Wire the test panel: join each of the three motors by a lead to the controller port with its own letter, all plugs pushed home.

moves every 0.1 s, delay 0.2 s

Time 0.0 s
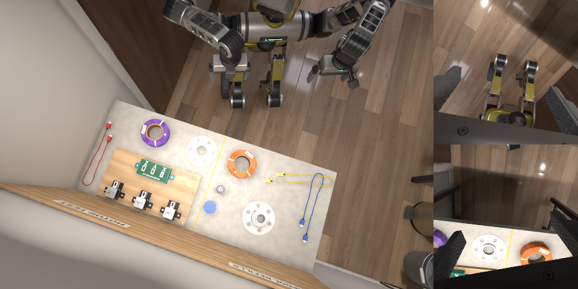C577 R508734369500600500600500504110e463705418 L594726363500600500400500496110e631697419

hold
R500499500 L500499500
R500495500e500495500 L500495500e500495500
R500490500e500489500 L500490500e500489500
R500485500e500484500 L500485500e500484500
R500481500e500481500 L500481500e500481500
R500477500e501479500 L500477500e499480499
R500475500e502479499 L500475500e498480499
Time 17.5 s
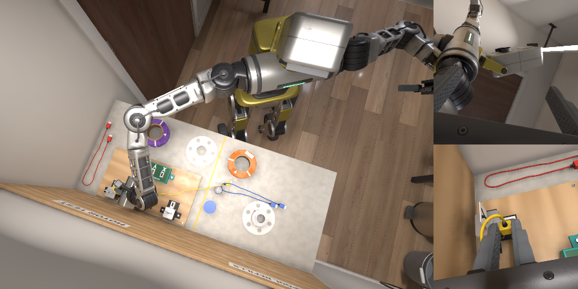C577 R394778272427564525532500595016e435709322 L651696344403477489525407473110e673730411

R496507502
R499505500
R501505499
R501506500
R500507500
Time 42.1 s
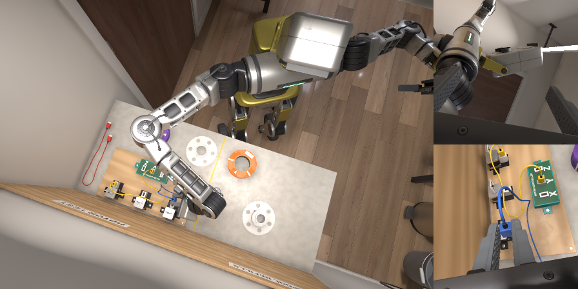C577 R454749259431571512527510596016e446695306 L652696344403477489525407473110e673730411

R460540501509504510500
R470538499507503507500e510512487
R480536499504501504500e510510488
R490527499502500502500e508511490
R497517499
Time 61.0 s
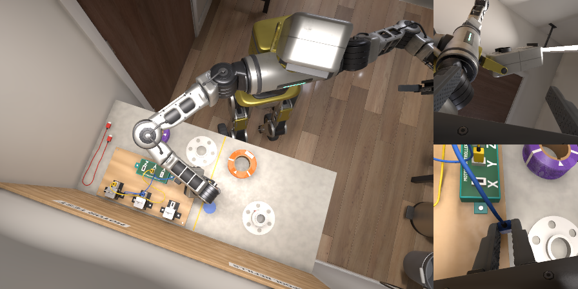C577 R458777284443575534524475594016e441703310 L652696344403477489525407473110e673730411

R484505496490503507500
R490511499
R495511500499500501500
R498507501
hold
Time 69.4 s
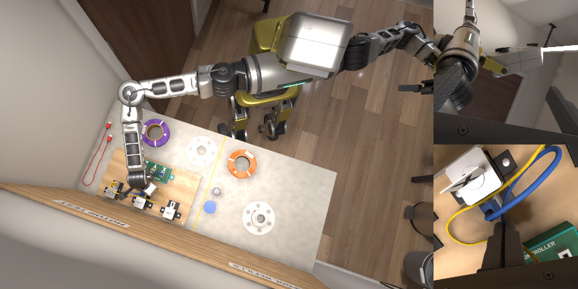C577 R423792270492599489419500559002e429710343 L652696344403477489525407473110e673730411

R490504504500492500500
R490505505500492500500
R492505504500493500500
R494504503500495500500
R497502502500497500516
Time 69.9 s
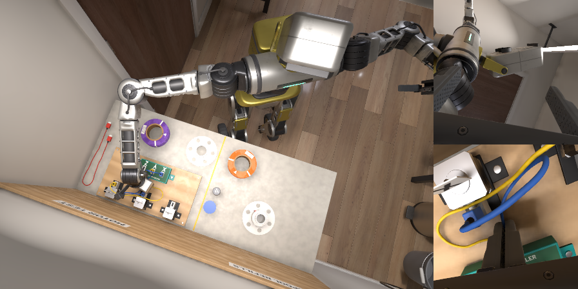C577 R417794273493599488412500547002e429710345 L652696344403477489525407473110e673730411

R499501501
hold
hold
R500499500
R500495500
R500490500
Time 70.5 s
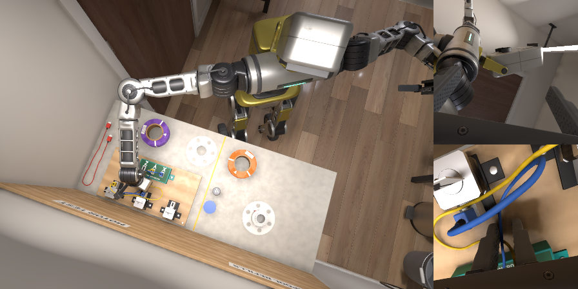C577 R417794273494599488410500544018e429710345 L652696344403477489525407473110e673730411

R502482499501501502500
R505475497502502504503
R510473494505505509500
R515475490508509515500
R517478485507513520500
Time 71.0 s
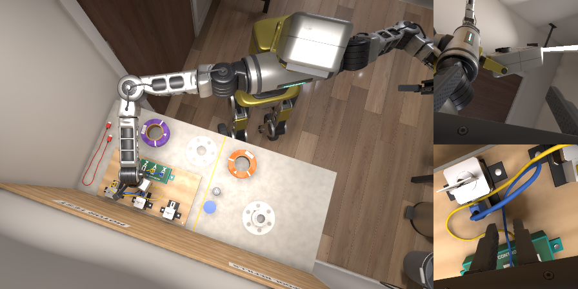C577 R419783272486599491413492548021e429710346 L651696344403477489525407473110e673730411

R516481483504517524503
R512482483500520524500
R508483484496522523500
R504486487492524521500
R501489490488524518500
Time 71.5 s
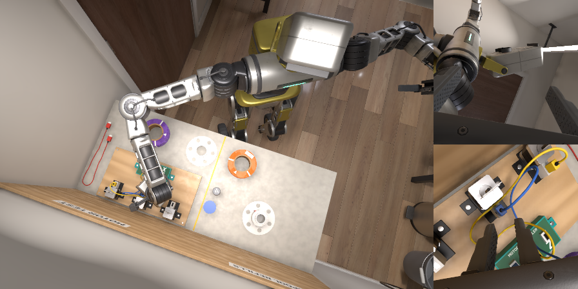C577 R427772263444582507449458575024e433706325 L652696344403477489525407473110e673730411

R499492493485524516500
R499495495484525514500e509498481
R499498497483526512500e508498484
R500501500482525510500
R501503502483524508500
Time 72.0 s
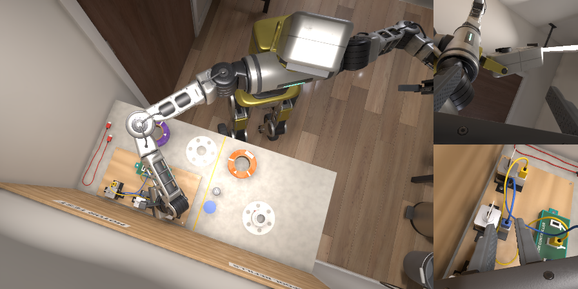C577 R427769260429569515496474597024e439706314 L652696344403477489525407473110e673730411

R503504503485522506500
R503504503490516504500
R502503502494509502500
R500501500497504501500
hold
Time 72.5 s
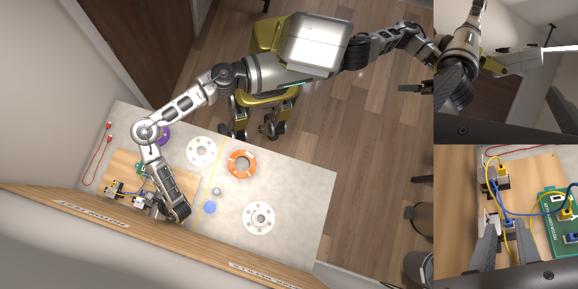C577 R428770261429567523530499595024e441707310 L652696344403477489525407473110e673730411

R500500500
R500500501500500500500
R500500501
R500501500
R498504500500500501500
R496507501501500502500
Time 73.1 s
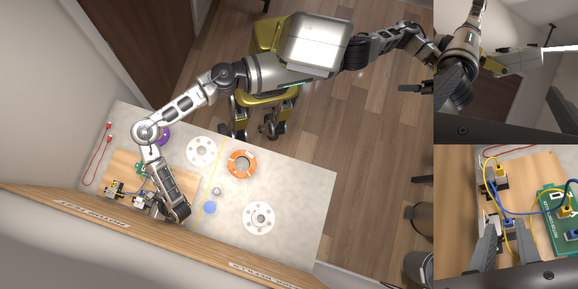C577 R428770261429567524532500595024e441707310 L652696344403477489525407473110e673730411

R493513503501500503500
R491518503501500504500
R490519504501500504500
R491518503501500502500
R492515503e503501495
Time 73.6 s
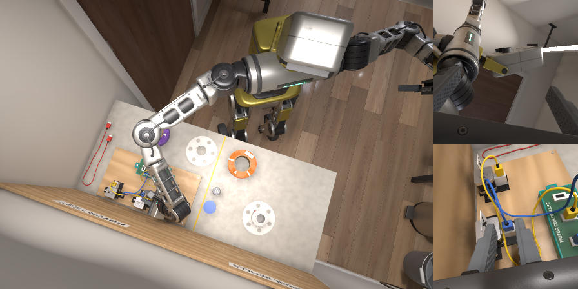C577 R424777262426562525532500595024e443710308 L652696344403477489525407473110e673730411

R494512502e502500497
R497507501
R498505501
hold
hold
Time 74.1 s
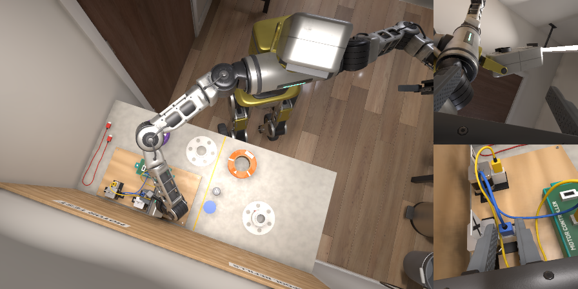C577 R421784263425561525532500595024e444711307 L652696344403477489525407473110e673731411

R501500500500500500476
hold
R500500500
hold
hold
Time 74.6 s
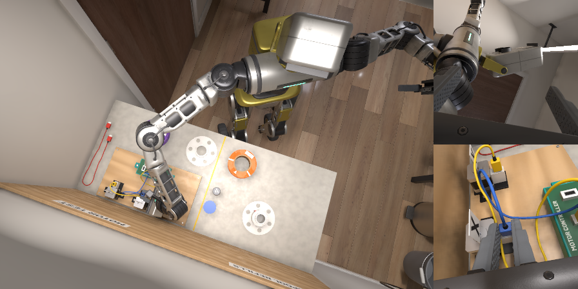C577 R421784263425561525532500595016e444711307 L652696344403477489525407473110e673731411

hold
R499504500499500497500
R499508500497500493500
R499512500
R499514500
R500514500
hold
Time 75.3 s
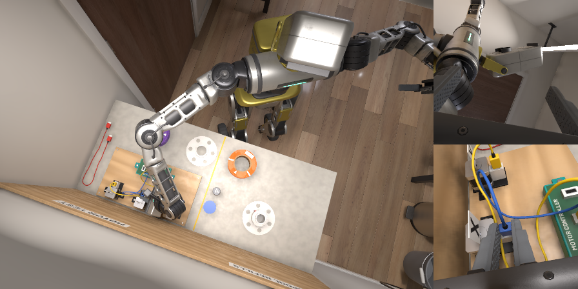C577 R420784263427564524532501595016e443711308 L652696345403476489526407473110e673731411

R500510501500499496500
R500505501
R500503500
R500501500
R500500500
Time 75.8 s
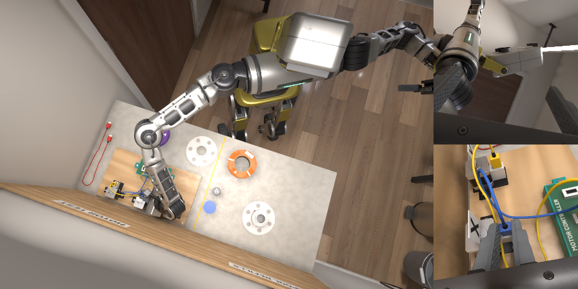C577 R420785263429566524532500595016e442711309 L652696344403477489525407473110e673731411

hold
hold
R500500500500500500510
R500500500500500500508
hold
hold
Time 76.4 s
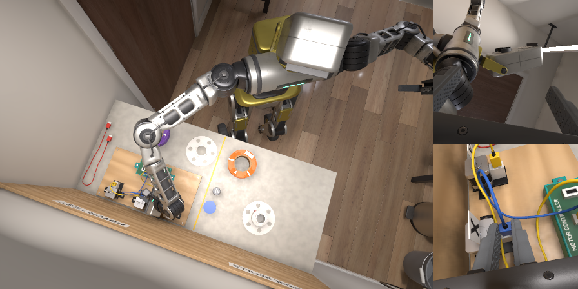C577 R420784263429566524532500595025e442711310 L652696344403477489525407473110e673731411

R501500500
R503497499
R507492498
R512483495500500500503
R516475494499499500506
R512470495497494500500
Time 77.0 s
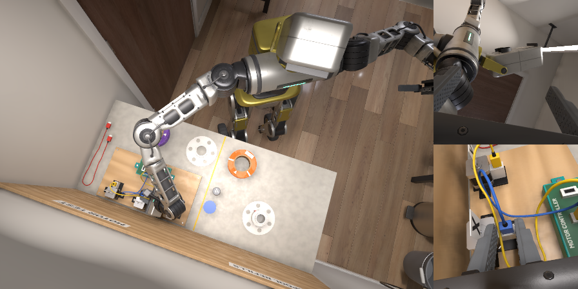C577 R422782263429567523532500595024e442709310 L651696344403477489525407473110e673731411

R502469498495489500500
R487473504492482500500
R475479509490476500503
R468485515491471501500
R465489520494469503500
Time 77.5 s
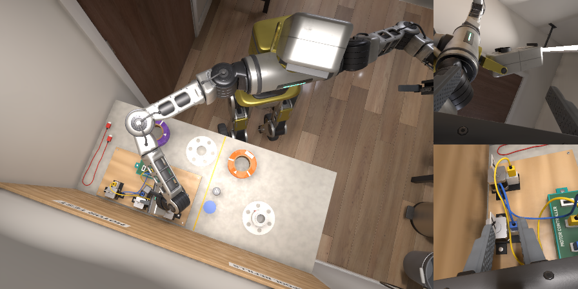C577 R423766262427568501510510599033e432707328 L652696344403477489525407473110e673731411

R463492526498469505500
R461495530502469506500e507504582
R461500535507469505500e514498572 Le500498501
R463505538512470505503
R466511541516472504500
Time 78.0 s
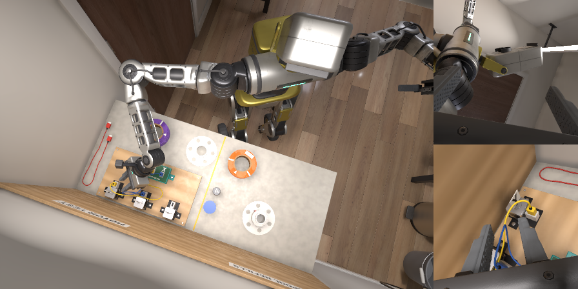C577 R402762275436564457453513587033e431710372 L652696344403477489525407473110e673731411

R469514540518474502500
R476512534517478500500
R483511528516483498500
R486513525515486498500
R487515525516487497500e498493490
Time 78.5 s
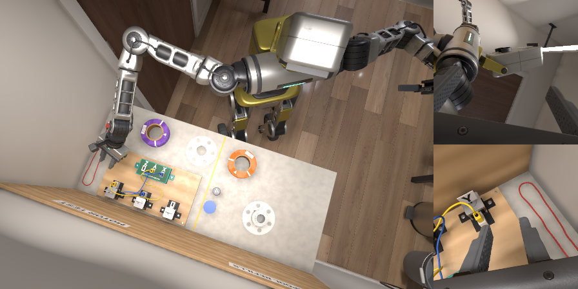C577 R385768295456576452418488556036e435689378 L651696344403477489525407473110e673730411

R489516527518487494500e496513499
R492517527519486492500
R495520529522485489500
R497522530524486487500
R499521527523488486500
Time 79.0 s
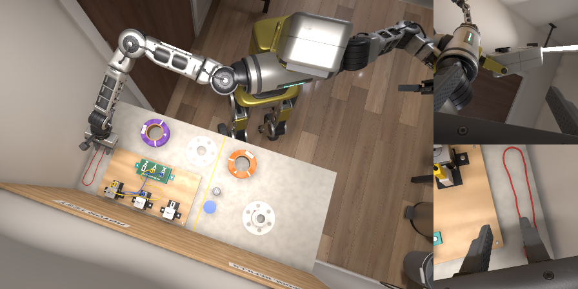C577 R378776310474592471406483528036e432692374 L652696344403477489525407473110e673730411

R500518523521490486500
R502512516515494489500
R502507509509497494500
R501503505
hold
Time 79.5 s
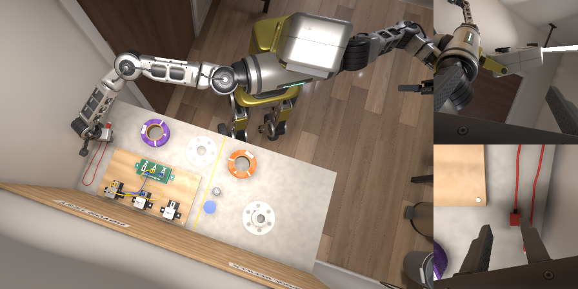C577 R378785322499600504400499507036e429699360 L651696344403477489525407473110e673730411

R499500501500500500500
hold
hold
R499503500503500500500
R497507500507501499494
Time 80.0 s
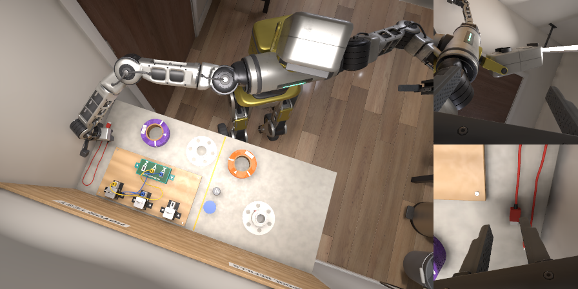C577 R378786323500600506400500506036e429699359 L652696344403477489525407473110e673730411

R495513500512502498500
R493518500516502498493
R493519501517502498500
R494517500515502499500
R495513498509501500500
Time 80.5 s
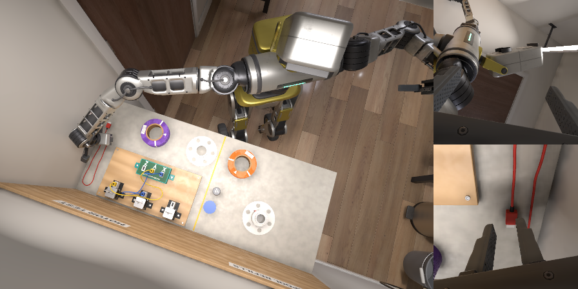C577 R376792323503596526400501509027e429708338 L652696344403477489525407473110e673730411

R498511498
R499508500501500500500
R499505500
hold
hold
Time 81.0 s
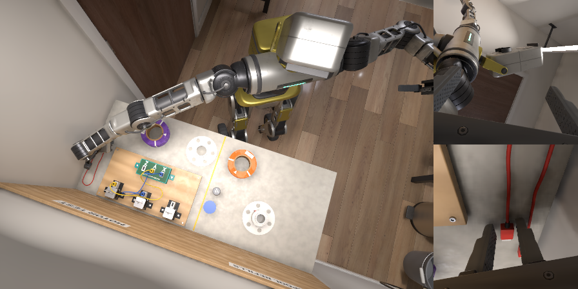C577 R374798323504593538401500510027e435722327 L652696344403477489525407473110e673730411

R500500500
R500500500500500501473
hold
hold
hold
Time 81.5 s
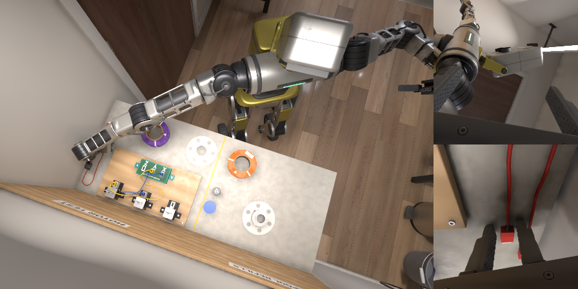C577 R374799323503593538400500510016e434720327 L652696344403477489525407473110e673730411

hold
hold
R500495500
R501489500
R503483499499501500500
R505480497499502500500
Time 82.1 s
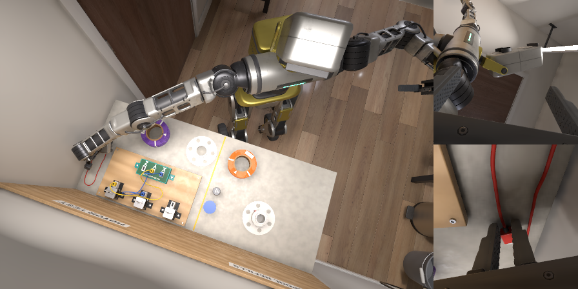C577 R374797323503593538400499510016e433716328 L651696344403477489525407473110e673730411

R508478495499503501500
R516474491499506504500e493479540 Le500500500
R522469485498509507500
R528465479497512509500
R536466474495514511500
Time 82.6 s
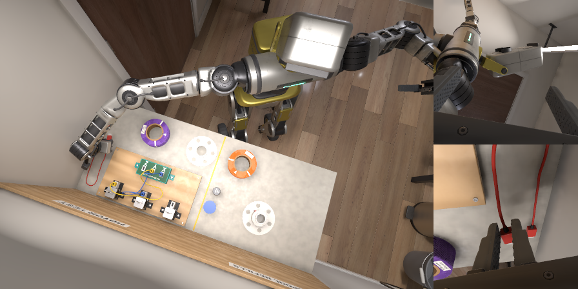C577 R383781317500594533403493522016e428704346 L651696344403477489525407473110e673730411

R540469473495516512500
R541471472495518512500
R542473471495518512500e501499508
R543475471495518513500
R543478469494519514500
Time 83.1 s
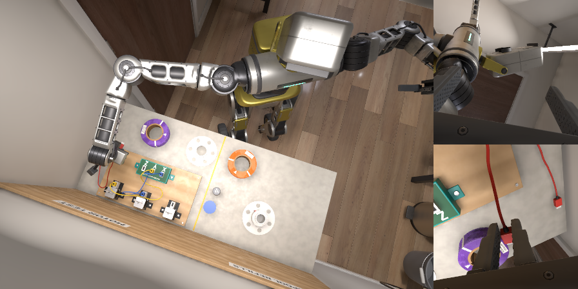C577 R403766304488596526416476549016e429698358 L652696344403477489525407473110e673730411

R543481469494520515500
R543483468494521516500
R542486467494521517500
R531491476495515513500
R516497488497508506500
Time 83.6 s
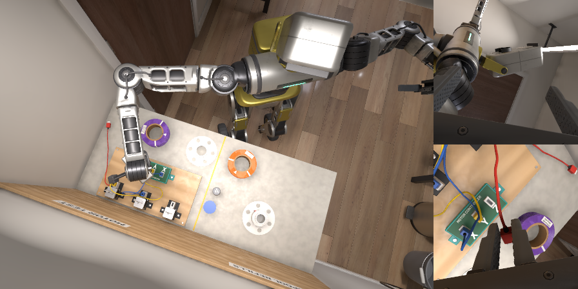C577 R427755288468592522450464579016e429701346 L652696344403477489525407473110e673730411

R507499495499504503500
R504500496499502502500
R505500496499502502500
R505499496499502502500
R505499496499502503500
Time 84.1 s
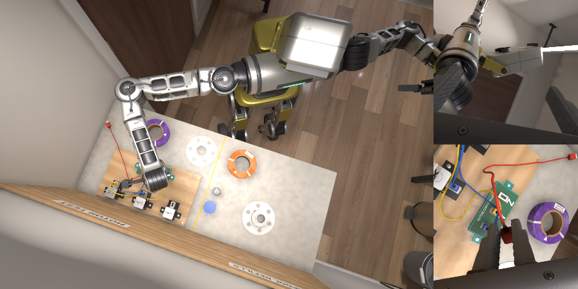C577 R433754283463590522460463584016e429703340 L652696344403477489525407473110e673730411

R505500496499503503500
R505500496499503502500
R504499496500502502500
R504499496500502503500
R505500495499502503500
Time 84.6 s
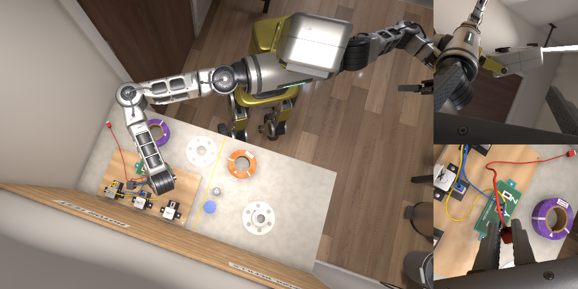C577 R436753281459589522466463586016e430705336 L652696344403477489525407473110e673730411

R505500496499502502500
R506500497499503502500
R506500496499503502500
R505500495499502502500
R506499494499503503500e502502491
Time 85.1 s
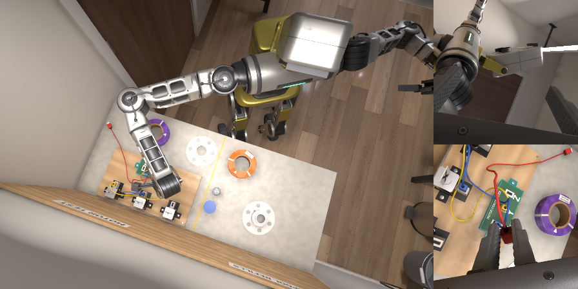C577 R438753279457587522471463589016e431706332 L652696344403477489525407473110e673730411

R512499489498506507500e506491481 Le501499500
R517500484496508511500e512485471
R523498478494511516500e516478461
R527498472493515521500
R532500465491517527500
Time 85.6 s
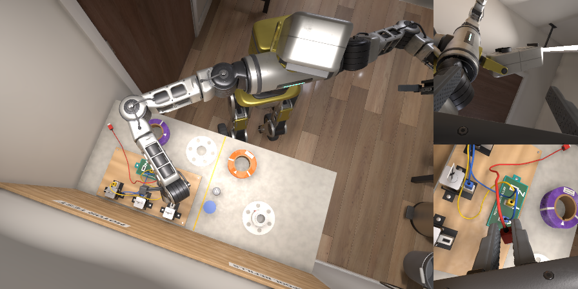C577 R445755274451584523482464592016e434705323 L651696344403477489525407473110e673730411

R533508465491515527500e548484436
R532517467491513526500e556496440
R530519466490511525500e563505446
R527524468491509524500e567517454
R522526473493506521500e561526467 Le500501500
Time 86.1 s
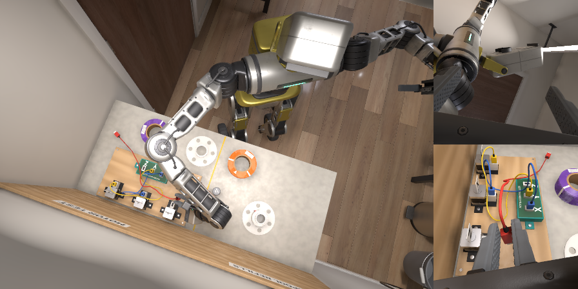C577 R463760256422556528523484596016e463698290 L651696344403477489525407473110e673730411

R515528481495503515500
R508527489496501509500
R503521495498500504500
R501513499
hold
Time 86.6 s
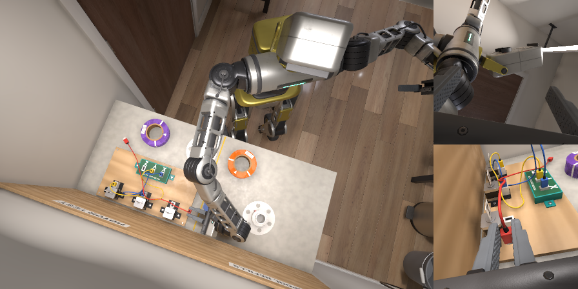C577 R470774247412537529532500595016e486712280 L652696344403477489525407473110e673730411

R500501500
hold
hold
R497500502
R492501503
R485502505499501500500
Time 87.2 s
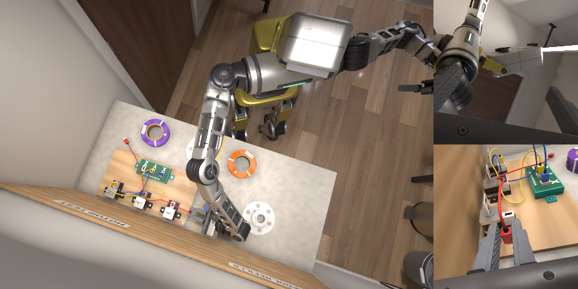C577 R470775247412538529531500595016e486713280 L652696344403477489525407473110e673730411

R478502508
R473502509499500500500
R472503510499500500500
R474504510499501500500
R478505508
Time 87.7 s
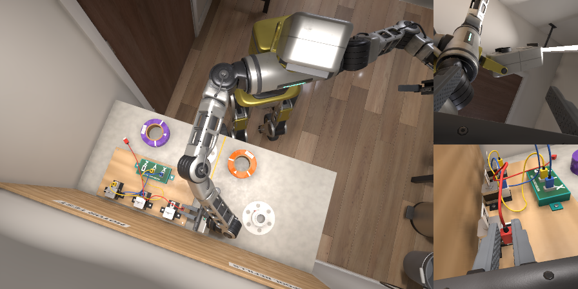C577 R459776250412538529532501595016e476711283 L652696344403477489525407473110e673730411

R485507505499500500500
R491508503
R497506502
R499505500
R500505499
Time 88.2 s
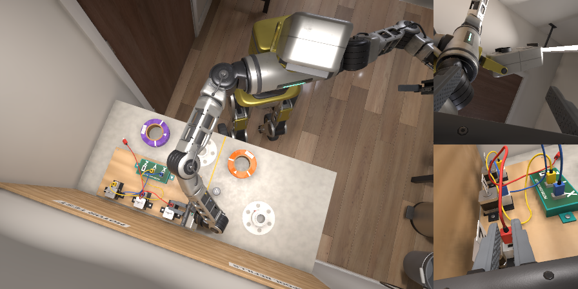C577 R450780253412538529533503595016e471712285 L652696344403477489525407473110e673730411

R501506500
R501507501
R500510500500500500500
R500513500
R500515500
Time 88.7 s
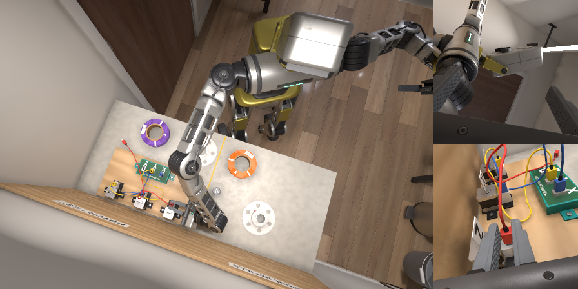C577 R450782253412537529533504594016e473714285 L652696344403477489525407473110e673730411

hold
hold
R499508500
R499505500
R499502500
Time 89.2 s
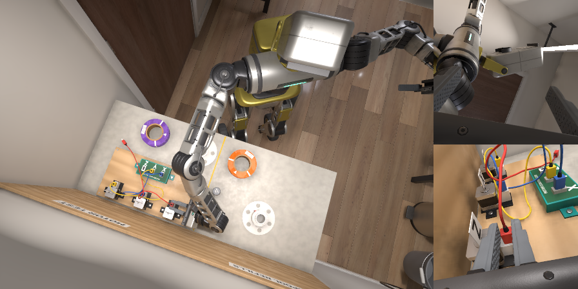C577 R450783253411536529533504594016e474716284 L652696344403477489526407473110e673730411

R499501500
R499500500
hold
hold
R499500500500500500510
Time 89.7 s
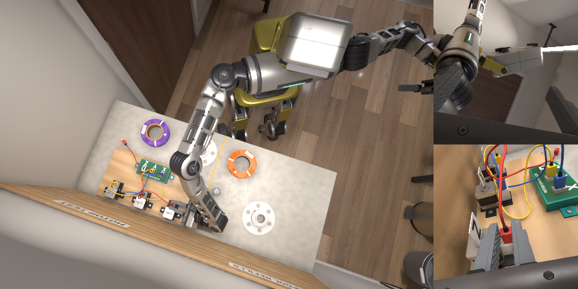C577 R450783253412538529533503594016e473714285 L652696344403477489525407473110e673730411

R499500500500500500508
hold
hold
R503499500
R506497498
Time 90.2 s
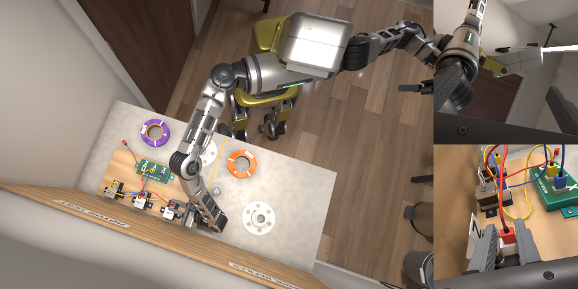C577 R450783253412538529533503594024e473714285 L651696344403477489525407473110e673730411

R512492495
R519484493500500500503
R518478493498497498506
R508474496495493496500
R490473501491487494500e467466517
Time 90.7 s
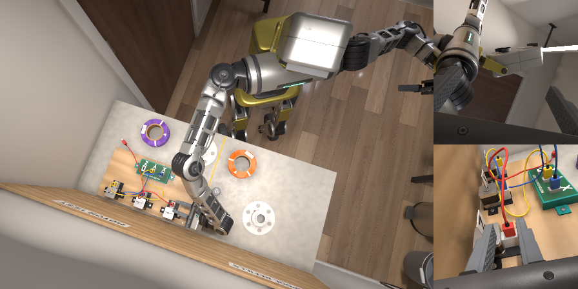C577 R457777251412540527531504595030e474710284 L652696344403477489525407473110e673730411

R473477506489481491500e445470536
R465481511490478491500e435482553
R463484513492476493500e439493563
R464487513494475495503
R467490513497476497500
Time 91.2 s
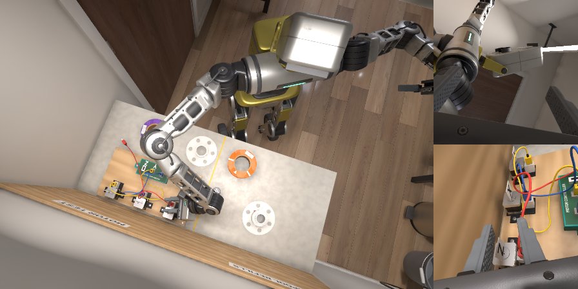C577 R443764254417554488497518598030e446698305 L651696344403477489525407473110e673731411

R470493514499477499500
R469495516500477501500e479540585
R465496519503475503500e492529587
R460496524506472506500e502509586
R462498526509471508500
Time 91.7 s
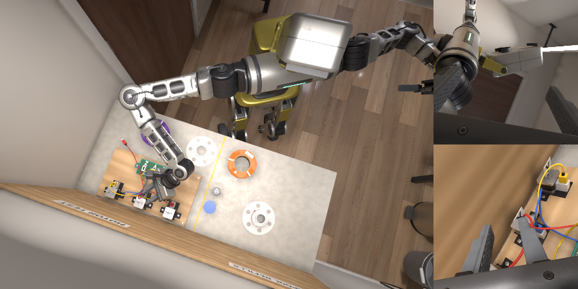C577 R426760262433556451454520586033e429714350 L652696344403477489525407473110e673730411

R464501527512472510503
R468506528514473510500
R472509529517474509500
R475511529519476509500
R478513529520477508500e504452497
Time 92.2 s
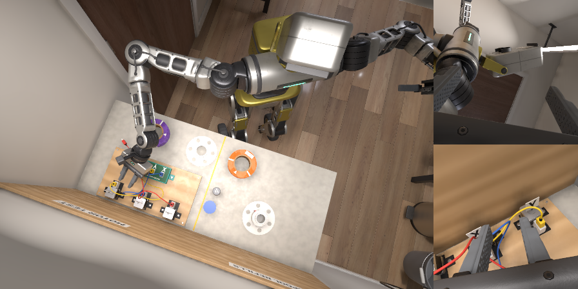C577 R406762277454561435415491552036e433705380 L651696344403477489525407473110e673730411

R482516530522478507500e503452486
R485516530523480506500e503453477
R489515526521483503500e502462471
R492513522519486502500e501476476
R493513522519487501500e499494489
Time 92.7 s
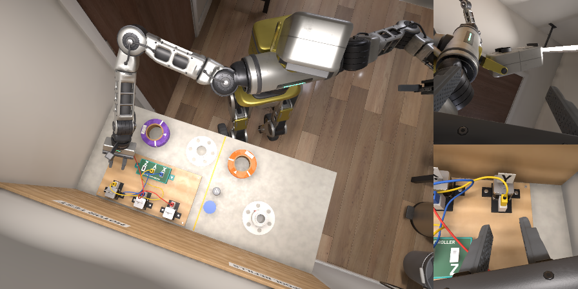C577 R396769292468579448406468508036e435680372 L652696344403477489525407473110e673730411

R495516527522485499500
R497519530525483497500
R499519532527483496500
R501519532528485494500
R502517529526488493500
